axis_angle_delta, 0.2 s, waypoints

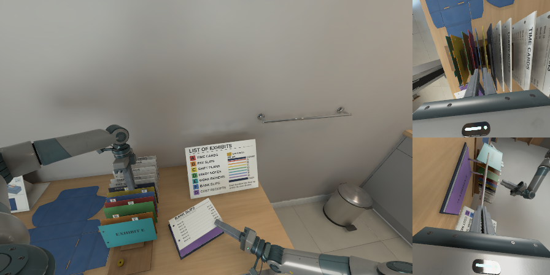R 499 116 104, 20 98 -6, -9 8 99, 3. L 462 524 224, -18 -11 -98, 84 50 -21, 12. Base. Camera 137 34 851, 75 29 -59, 36 -93 0

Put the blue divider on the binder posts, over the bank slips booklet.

right position: 0.0 0.0 -0.1; rotation: 1.00 0.02 0.03 0.2; gripper: 0.0
left position: -0.1 -0.1 -0.4
base: 0.0 0.0 0.0
